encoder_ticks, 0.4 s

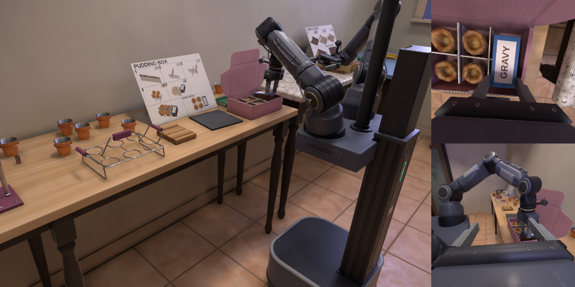R joints 56 18 14 117 49 90 29, 338 -232 247, 19 98 -7, 98 -18 11, 110. L joints -16 60 33 80 -54 67 67, 493 -78 97, 10 0 -99, 1 -100 0, 57. Torso joints 555. Base. Camera -488 1312 598, 63 -64 -44, -70 -71 3
2686,2257,2207,3379,2605,3077,2377,110,1872,2730,2424,2954,1435,2806,2810,57,555,0,0,2048

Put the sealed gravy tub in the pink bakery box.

2686,2257,2207,3379,2605,3077,2377,110,1873,2751,2406,2965,1420,2771,2823,51,555,0,0,2048
